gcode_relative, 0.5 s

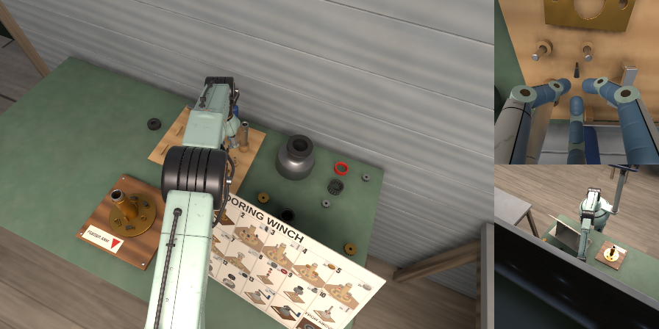R 647 225 70, 7 -3 -100, 49 87 1, 17, tips 0 -17 147, 14 8 146, -14 8 147. Base. Camera 144 -36 867, 48 18 -86, 40 -92 4

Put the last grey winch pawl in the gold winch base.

G91 G1 X-0.2 Y0.5 Z-11.3 A-0.9 B2.1 C0.0 S16.8
